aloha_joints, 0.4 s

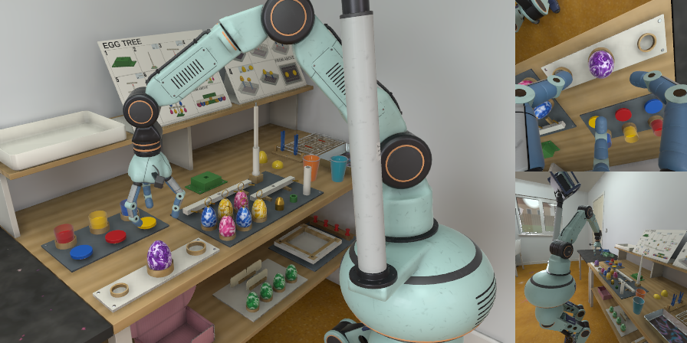R joints -43 27 92 -9 54 10, 369 360 164, 0 0 -100, 79 62 0, 80, tips 0 -48 146, 42 24 146, -42 24 147. Torso joints 210. Base. Camera -432 883 679, 62 -68 -41, -74 -67 0
[-0.758, 0.475, 1.611, -0.154, 0.935, 0.180, 0.56, 0.000, -0.048, 0.146, 0.042, 0.024, 0.146, -0.042, 0.024, 0.147, 0.210, 0.000, 0.000, 0.000]

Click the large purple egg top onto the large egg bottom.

done
